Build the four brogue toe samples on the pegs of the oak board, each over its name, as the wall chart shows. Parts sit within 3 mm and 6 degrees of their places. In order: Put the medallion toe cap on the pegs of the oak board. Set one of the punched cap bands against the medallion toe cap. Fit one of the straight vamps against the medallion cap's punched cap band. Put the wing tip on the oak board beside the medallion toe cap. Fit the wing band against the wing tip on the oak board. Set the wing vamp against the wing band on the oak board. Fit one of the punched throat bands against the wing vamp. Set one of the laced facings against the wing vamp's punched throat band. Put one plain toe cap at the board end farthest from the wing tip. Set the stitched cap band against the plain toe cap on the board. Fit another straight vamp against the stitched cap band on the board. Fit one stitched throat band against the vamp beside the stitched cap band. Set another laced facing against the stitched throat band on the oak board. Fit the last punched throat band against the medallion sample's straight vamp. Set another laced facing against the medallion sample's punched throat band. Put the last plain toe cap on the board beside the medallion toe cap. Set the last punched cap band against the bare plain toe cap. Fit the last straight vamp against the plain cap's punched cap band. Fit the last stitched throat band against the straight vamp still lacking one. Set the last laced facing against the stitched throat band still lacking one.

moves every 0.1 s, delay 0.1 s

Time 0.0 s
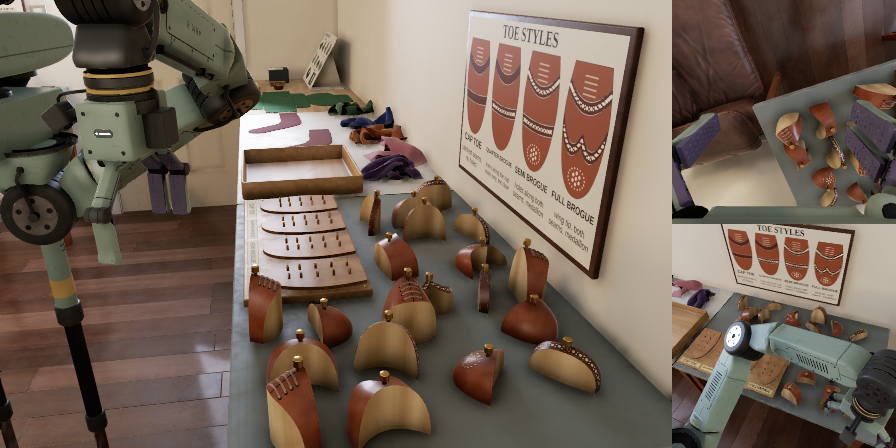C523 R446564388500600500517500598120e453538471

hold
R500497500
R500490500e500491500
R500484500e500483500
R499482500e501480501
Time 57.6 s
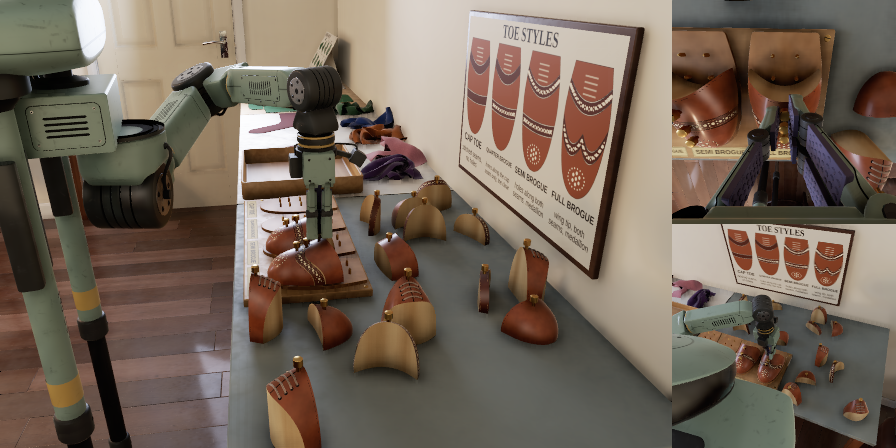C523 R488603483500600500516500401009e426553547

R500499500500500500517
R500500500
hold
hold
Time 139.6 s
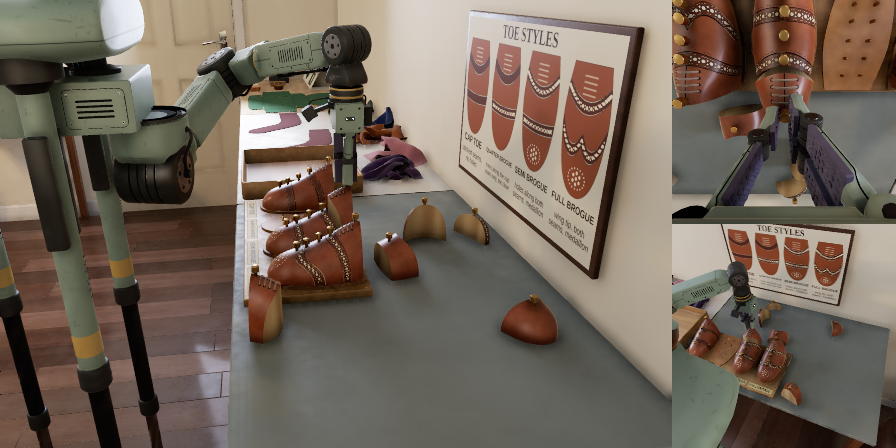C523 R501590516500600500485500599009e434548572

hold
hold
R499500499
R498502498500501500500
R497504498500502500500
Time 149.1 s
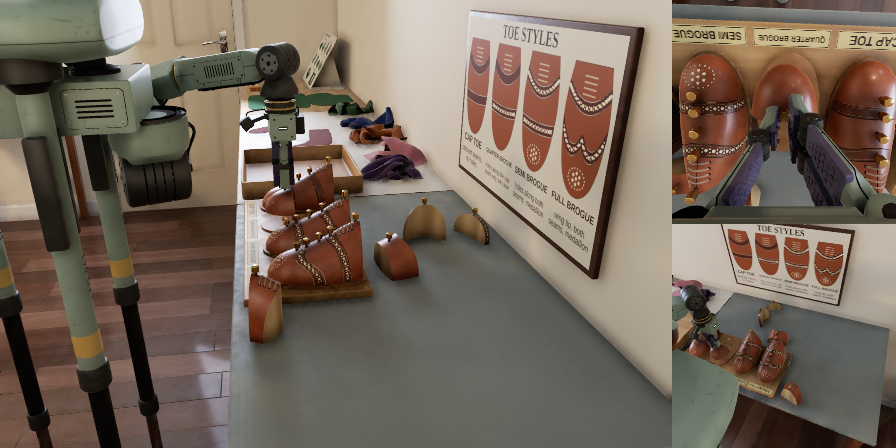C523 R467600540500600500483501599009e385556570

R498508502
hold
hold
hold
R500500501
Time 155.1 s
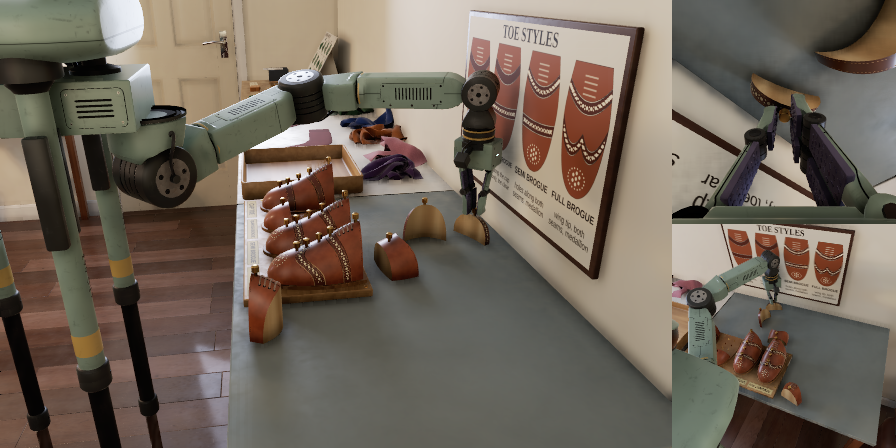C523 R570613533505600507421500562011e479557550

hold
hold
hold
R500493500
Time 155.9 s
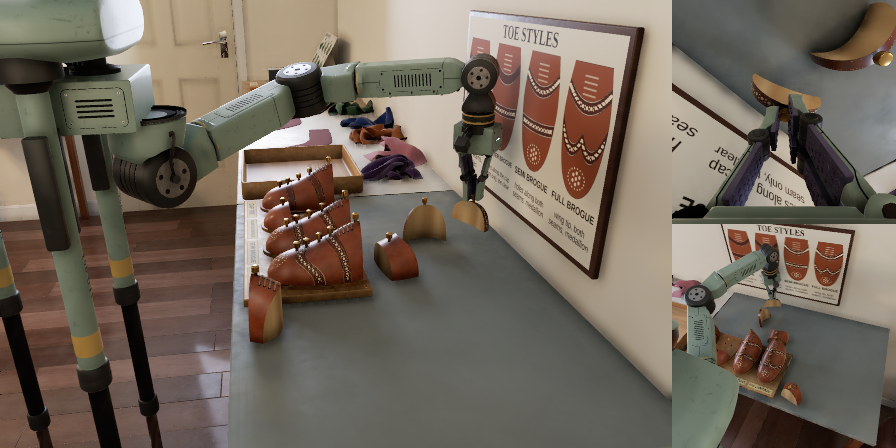C523 R568602533504600506418500558009e479553549

R470450503496477502500
R464463503496471502500
R457478504496465502500
R451490505497461502500
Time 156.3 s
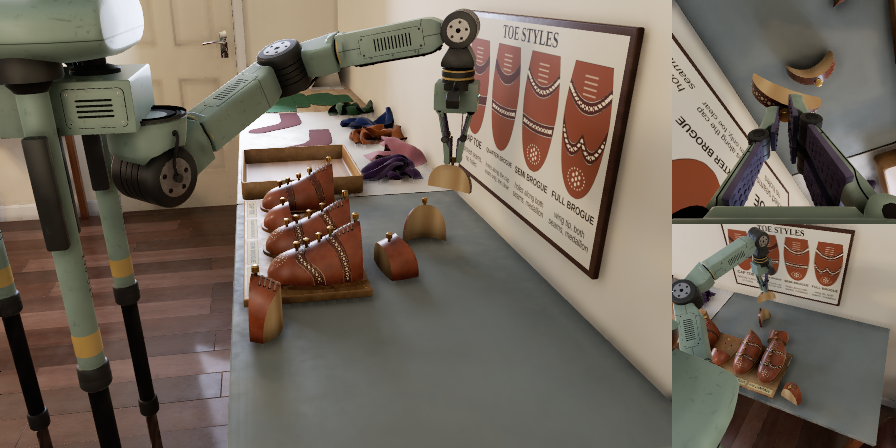C523 R555583534502600502403501524009e470543552

R447497506498458501500e454494526
R447499505499457500500e453497524
R447501505499457501500e453500521
R447501505499458501500e454502518
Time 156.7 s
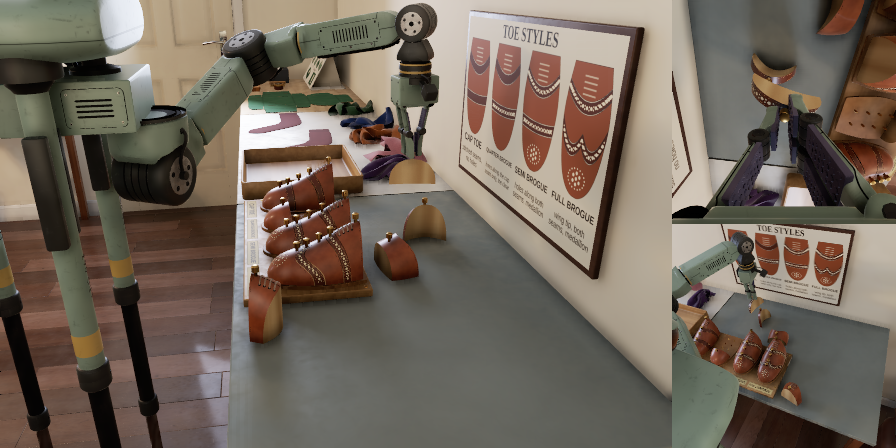C523 R533581536501600501406501465009e451539562

R447502505499457501500e451500515
R447502505499457501500e452504514
R447502505499457501500e453510513
R446503505499457501500e451512511
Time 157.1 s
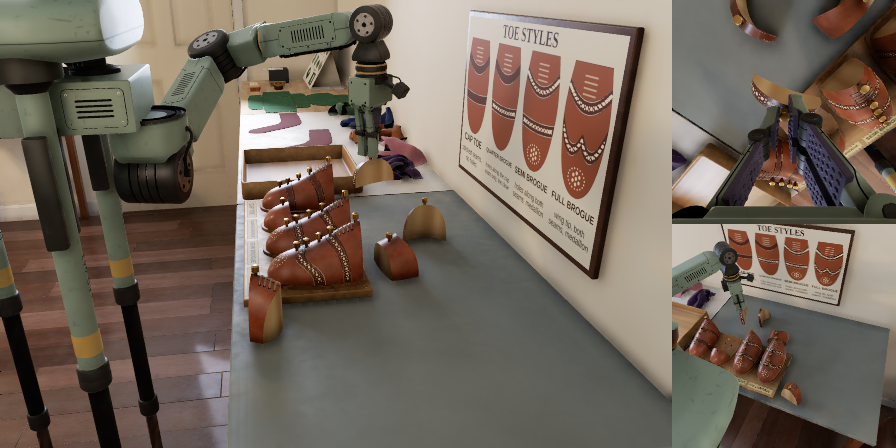C523 R512582538501600501443501418009e431539569

R446503506499456501500e448505504
R447502506500457501500e448505501
R448502505500458501500e446506498
R450505505499460500500e446503492
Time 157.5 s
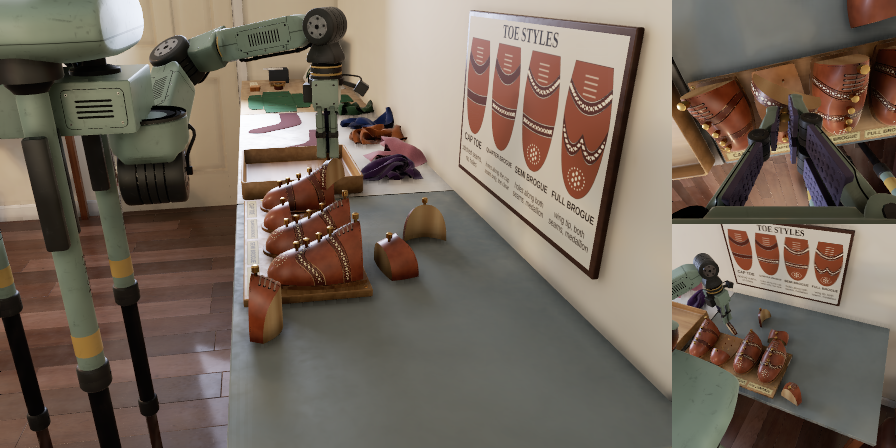C523 R492583540500600500494500400009e410542571

R455510504499464500500
R468521503500474501500
R482537502500485501500
R493541501499494501500
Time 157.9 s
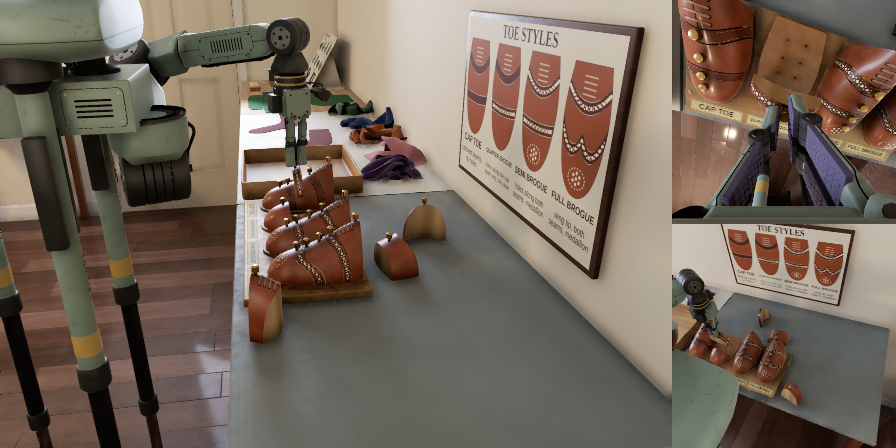C523 R473589542500600501546500411009e389543567

R498533500
R500521500
hold
R500502500
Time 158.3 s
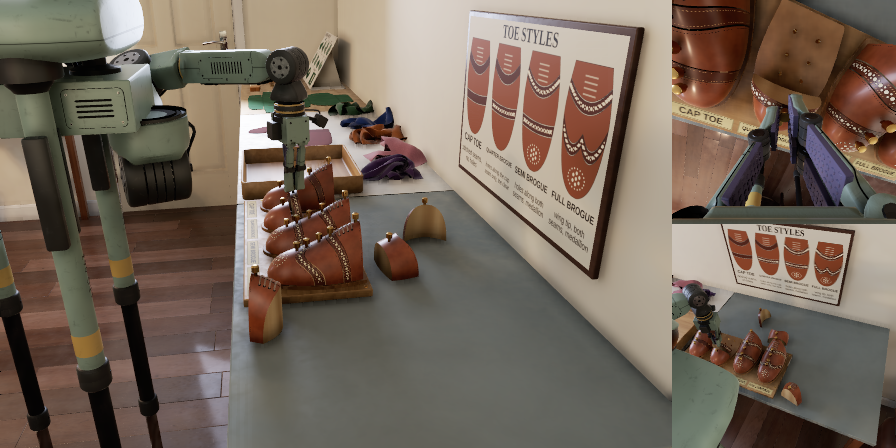C523 R472602542499600500548500412009e386548568

hold
hold
R499501500500500501500
R498503499499499505500
R498504499498499506500
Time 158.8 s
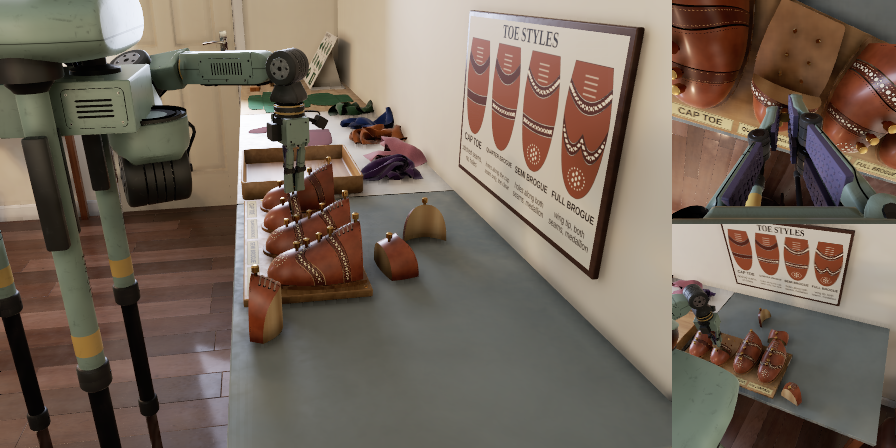C523 R472602542499600500548500412009e386549568

R499505500499500504500
R500506500
R500506500
R500506500
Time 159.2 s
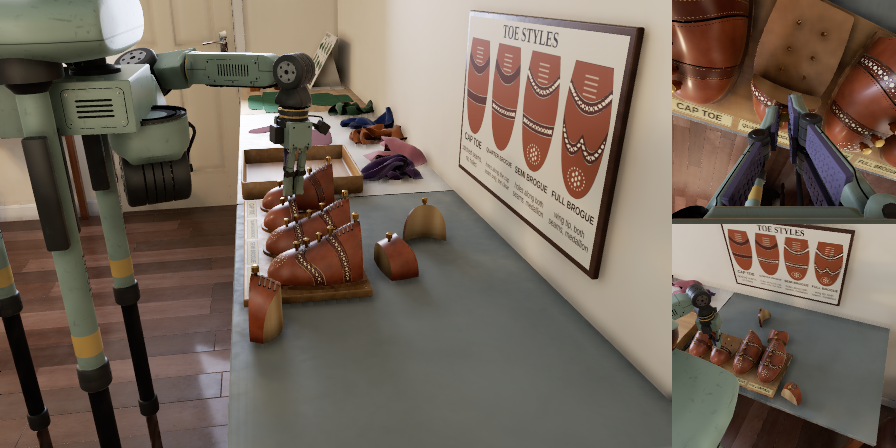C523 R471604542493600498549502413009e389548569

R500506500
R500505500
hold
hold
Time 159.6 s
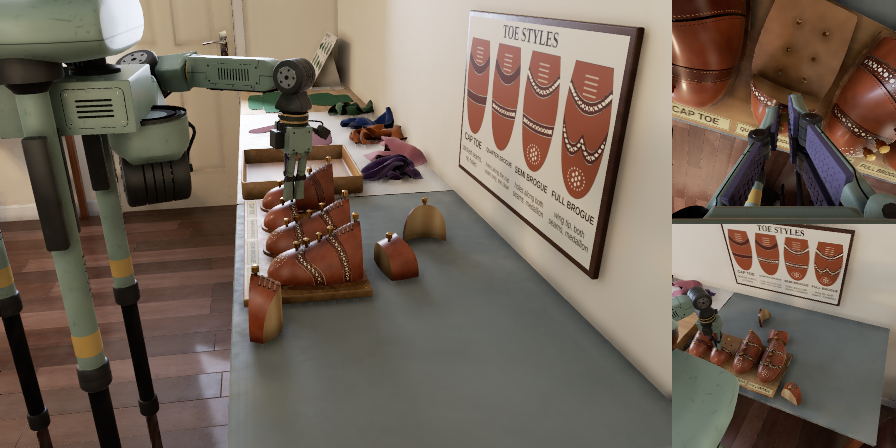C523 R471607542493600498549502413009e389549570

R500500500500500500517
hold
hold
hold
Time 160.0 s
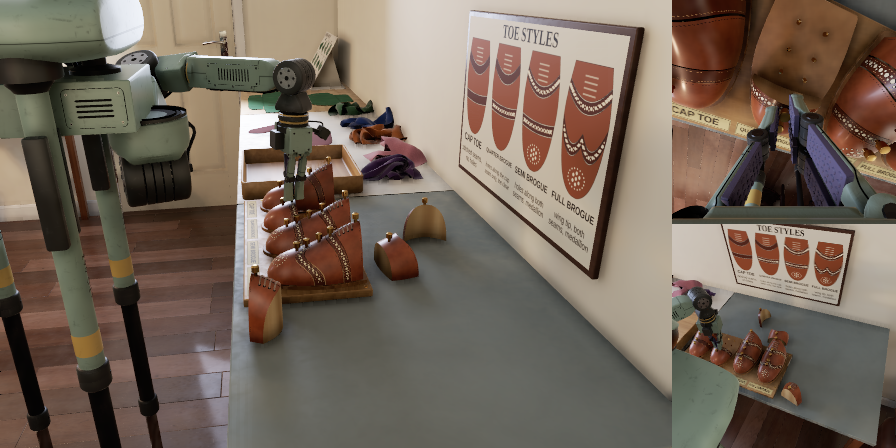C523 R472607542493600498549502413013e389549570

hold
hold
hold
R502491497500500499500
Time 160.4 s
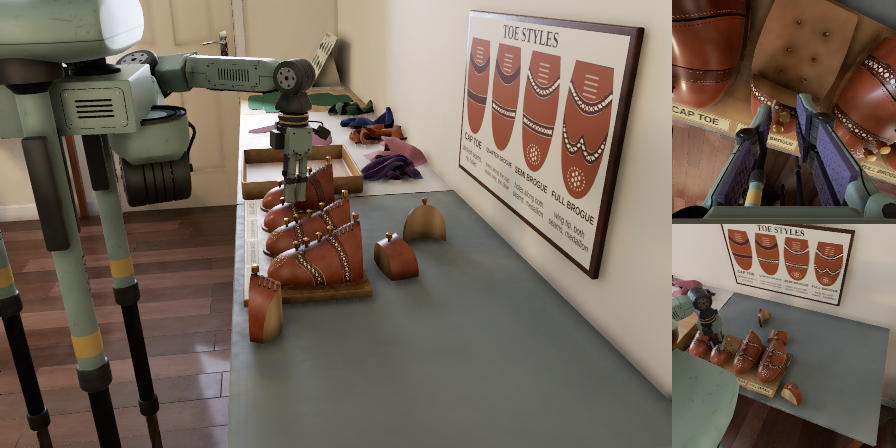C523 R472607542493600498549502413026e389549570

R507479494
R518471484501502498500
R531470471501504498500e540482503
R541473462500505497500e558493508
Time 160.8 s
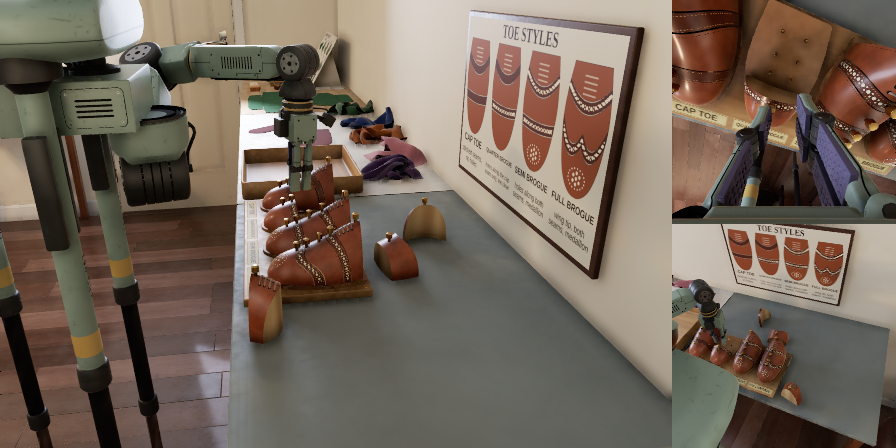C523 R477598537496600499547501412026e393545569

R545476459500505497500e566496506
R546484459500505498500e570501503
R548491456500506498500e571497495
R548501456500506498500e567496489
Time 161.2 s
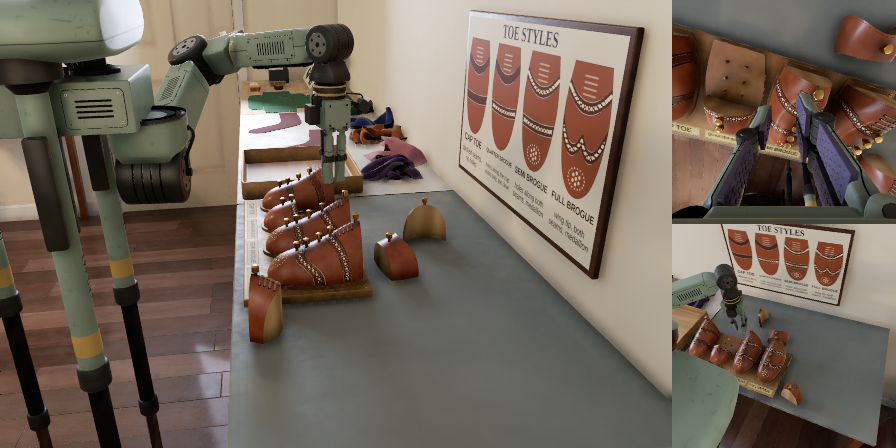C523 R496589520498600500540500408026e420542571

R547508457500506498500e569508487
R544518460500505499500e564515486
R538527465500504499500e552514485
R528528474500503499500
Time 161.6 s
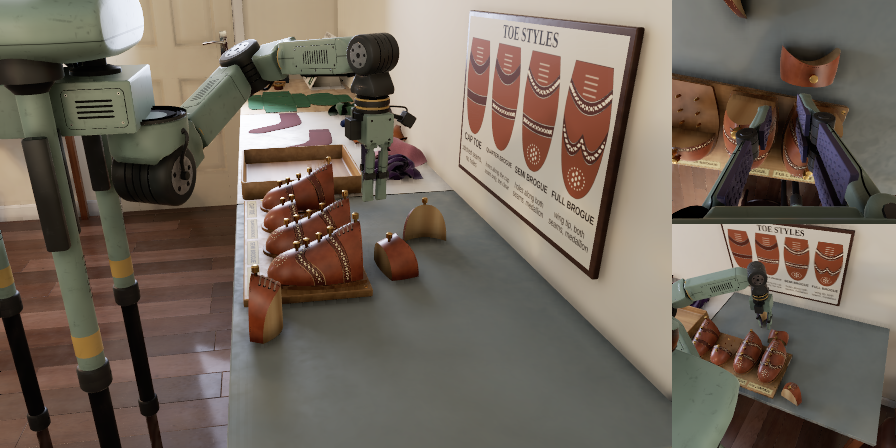C523 R515594503499600500533501406026e448544566

R517525484500503499500
R508517494
R503508499
hold
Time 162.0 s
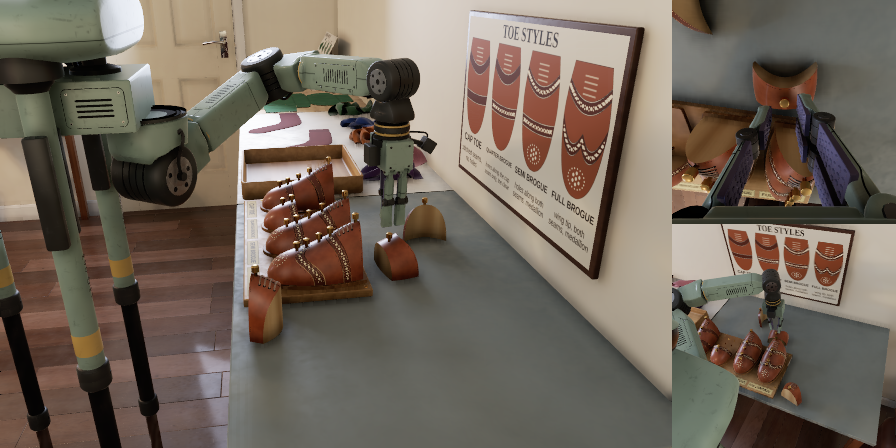C523 R521602496499600501530501404026e460547562

hold
R500506500
R500512500
R500515500499500500500
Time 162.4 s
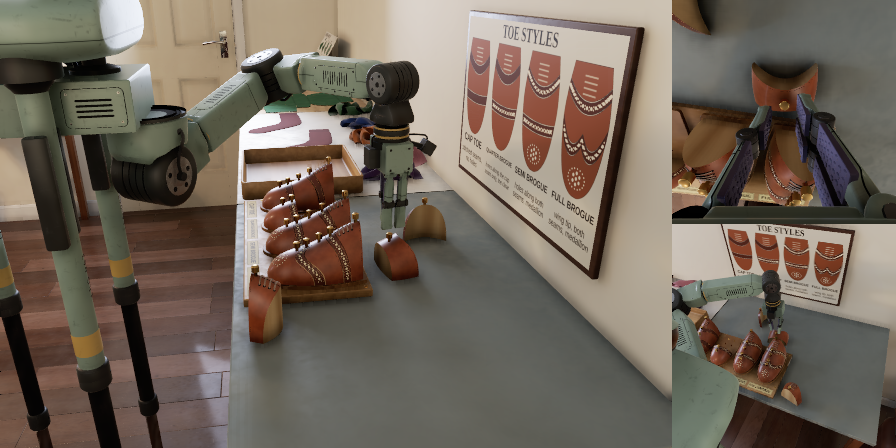C523 R521603497500600501530501405026e460548562

R500514500
R500511501
R500507500
R500503500
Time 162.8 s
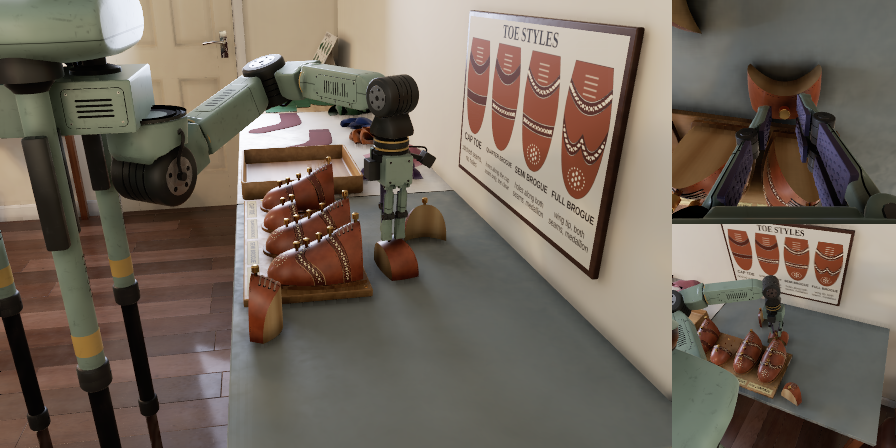C523 R521609497500600500530500404026e460551563

hold
hold
R500500500500500500474
hold
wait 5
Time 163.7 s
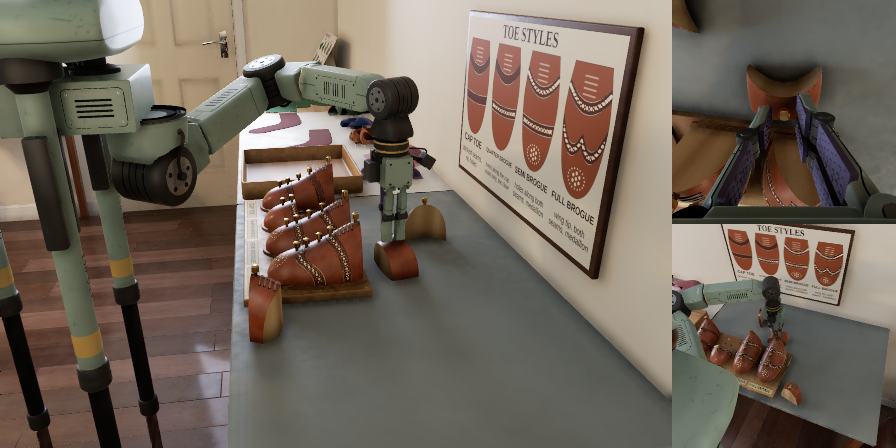C523 R521610497500600500530500404026e460551563

hold
hold
hold
hold
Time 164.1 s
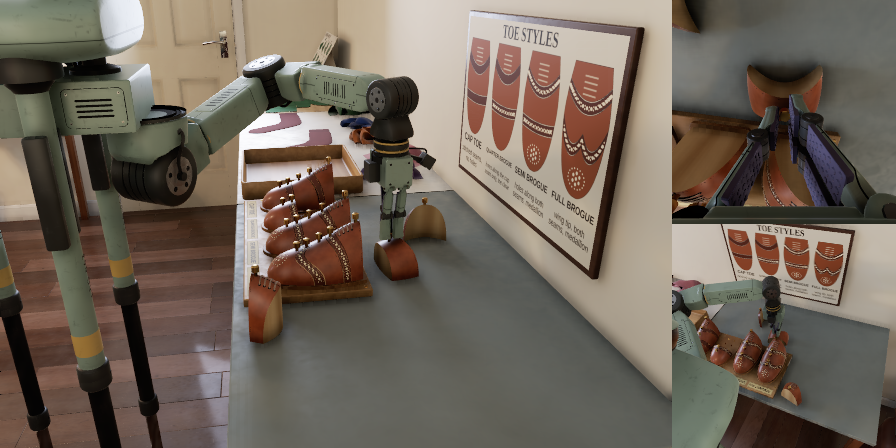C523 R521610497500600500530500404010e460551563

hold
R499492501
R497479503
R493463508500501499500
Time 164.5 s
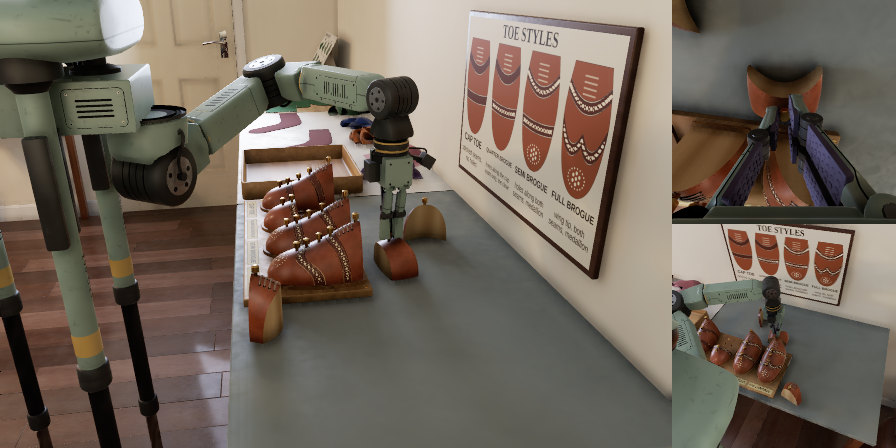C523 R521609497500600500530500404009e460551563

R488450514
R484443518500502500500
R482442520
R478449524500502501500
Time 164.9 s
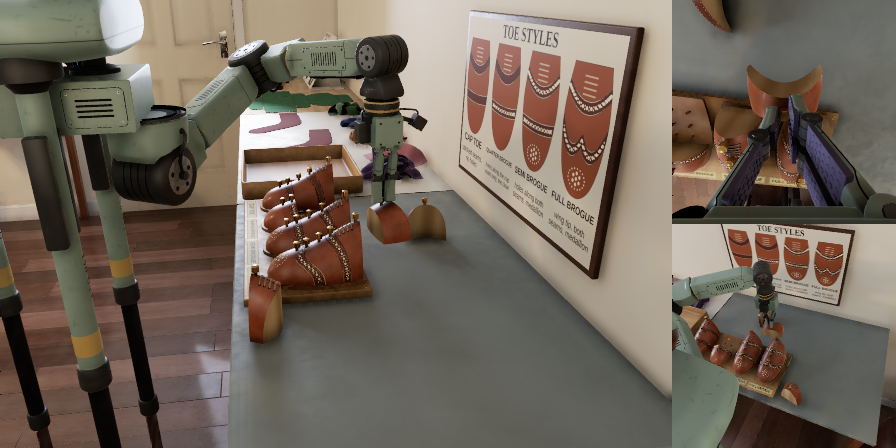C523 R517593501501600500529499404009e452543564

R472462530501503501500e469496509
R467478537501503501500
R461491543500504501500
R458500547500504501500e442511516
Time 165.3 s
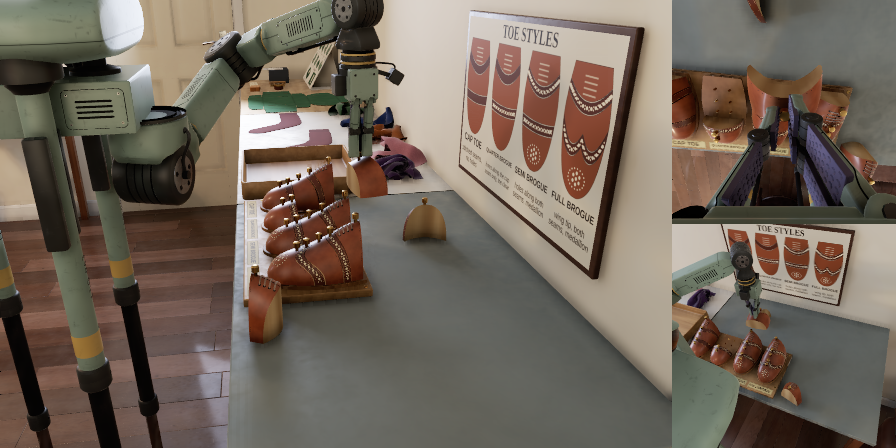C523 R505573514501600500524500403009e438541568

R457507548500504501500e435509511
R459517544500504501500e433507504
R463529541500504500500e435511500
R471538532e446511497
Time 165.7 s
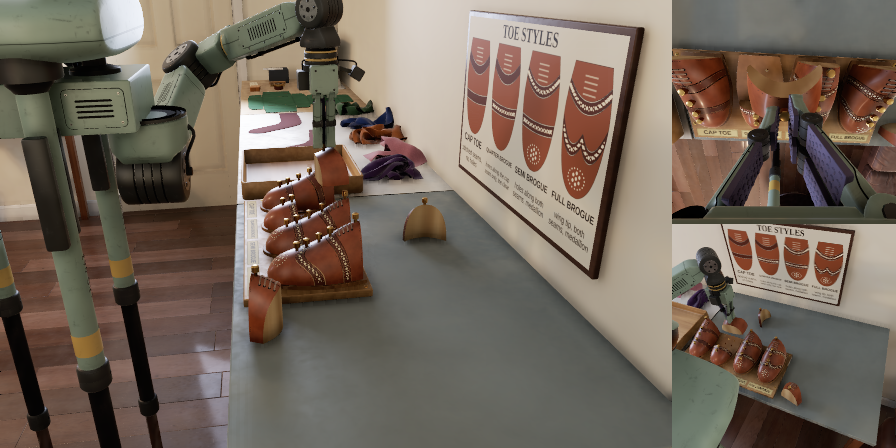C523 R488576533501600499519499402009e412545573

R481545521500501501500e465517500
R490543510501501501500
R497534504
R499520501
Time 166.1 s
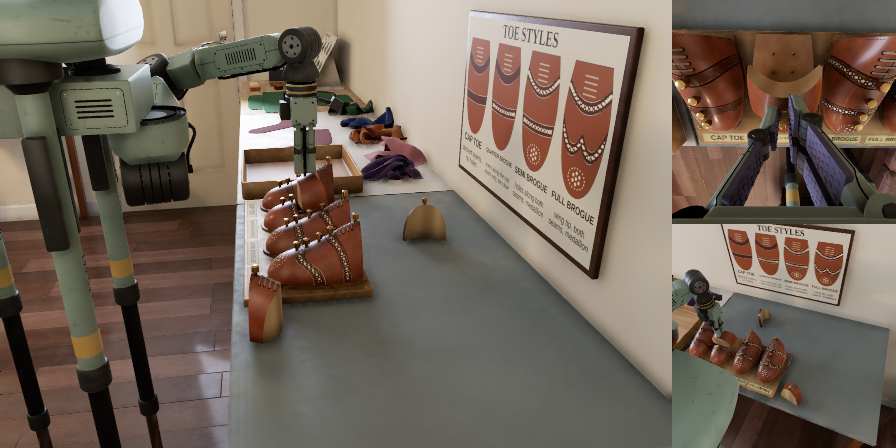C523 R479594543500600500516500401009e396552573

hold
R500501500
hold
hold
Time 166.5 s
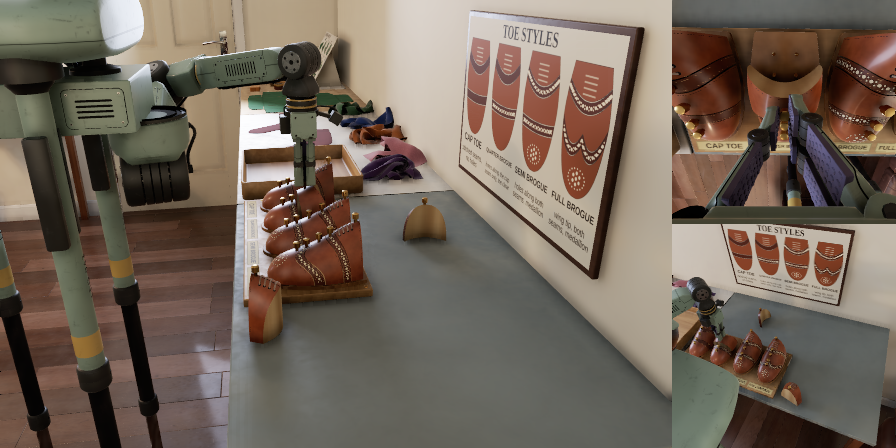C523 R479599543500600500516500401009e395555573

R499501499
R498503499500501500500
R497504499
R498504500
R499505500
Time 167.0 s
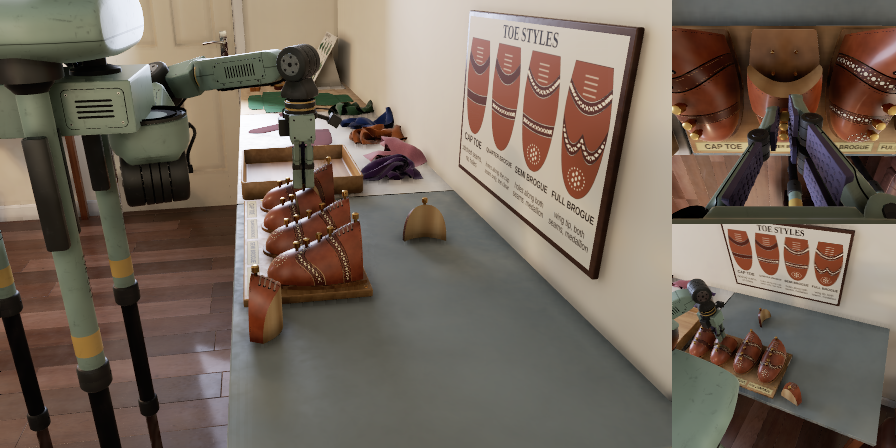C523 R478600543500600500515500401009e395556573

R500506500
R500506500
R500505500
R500505500
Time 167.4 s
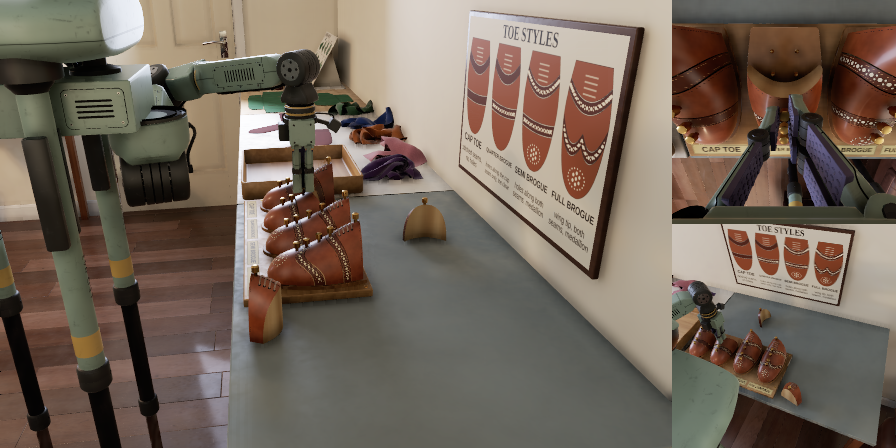C523 R478603543500600500515500401009e394557573

R500503500
hold
R500500500
hold
R500500500500500500517
